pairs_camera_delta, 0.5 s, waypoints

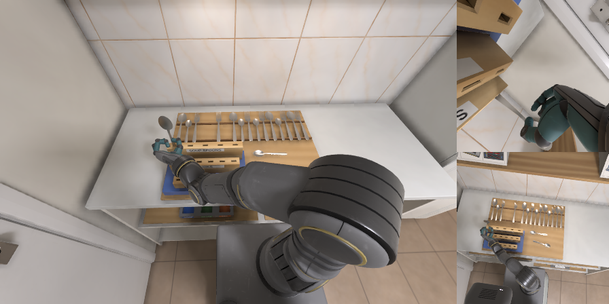R -185 -44 554, -11 -79 60, -99 6 -10, 7, tips 14 25 91, 15 53 92, 5 36 62. Base. Head -2 53. Camera 594, 0 -60 -80

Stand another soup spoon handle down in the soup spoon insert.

position x=+3 y=+0 z=-1 grip=-1 thumb thumb_x=+0 thumb_y=+0 thumb_z=+0 index index_x=+0 index_y=+0 index_z=+0 middle middle_x=+0 middle_y=+0 middle_z=+0 | base forward=+0 left=+25 turn_left=+0.0
